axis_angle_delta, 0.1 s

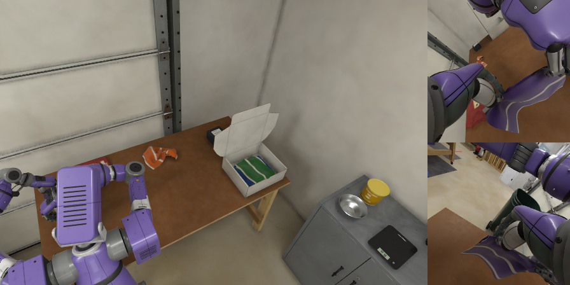R 386 117 254, 0 -1 -100, 0 100 -1, 0, tips 12 46 121, 21 56 124, 3 57 124, -13 53 122. L 530 114 254, 0 0 -100, 1 100 0, 0, tips 16 -45 122, 23 -57 125, 2 -54 124, -13 -50 122. Base. Camera -457 -133 1390, 58 -41 -70, -51 -86 8

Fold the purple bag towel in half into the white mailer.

right rotation: 0.17 0.95 0.26 0.1; thumb: 0.7 2.7 -1.5; index: -0.2 -2.1 -1.0; middle: 0.1 -1.0 -0.5; ring: 0.0 0.0 0.0
left position: 0.0 0.0 0.0; rotation: 0.04 0.92 -0.38 0.2; thumb: 0.5 -3.0 -1.8; index: -0.4 2.3 -1.1; middle: 0.2 1.0 -0.5; ring: 0.0 0.0 0.0
base: 0.0 0.0 0.0
